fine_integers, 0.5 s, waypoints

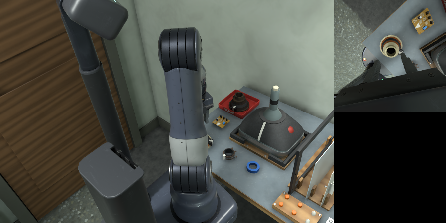R 305 201 117, -1 0 -100, 93 -36 -1, 54. Camera -309 -427 960, 45 60 -66, 72 -69 -13
30481,20068,11745,-25884,-17706,52,5446

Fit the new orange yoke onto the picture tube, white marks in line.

30993,20210,6494,-25691,-17980,67,5446
